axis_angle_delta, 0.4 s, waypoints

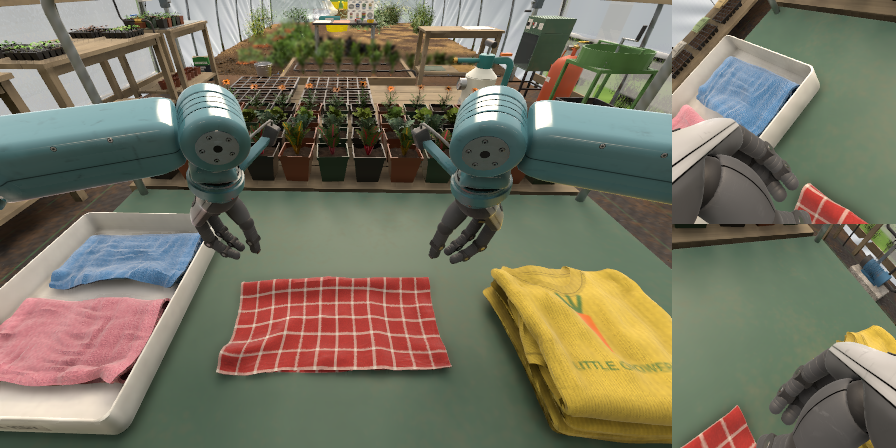R 531 -176 120, -1 34 -94, 30 -90 -33, 21, tips 15 29 125, 21 64 125, 4 65 125. L 542 150 119, -1 -35 -94, -28 -90 34, 20, tips 15 -29 124, 21 -64 125, 4 -64 125. Base. Head 0 40. Camera 206 0 451, 77 0 -64, 0 -100 0

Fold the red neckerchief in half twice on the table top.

right position: -0.9 0.1 0.5; rotation: -0.33 -0.25 0.91 25.5; gripper: 2.1; thumb: 0.0 0.0 0.0; index: 0.0 0.0 0.0; middle: 0.0 0.0 0.0
left position: 0.7 -3.6 0.3; rotation: 0.33 -0.25 -0.91 26.7; thumb: 0.0 0.0 0.0; index: 0.0 0.0 0.0; middle: 0.0 0.0 0.0
base: 0.0 0.0 0.0
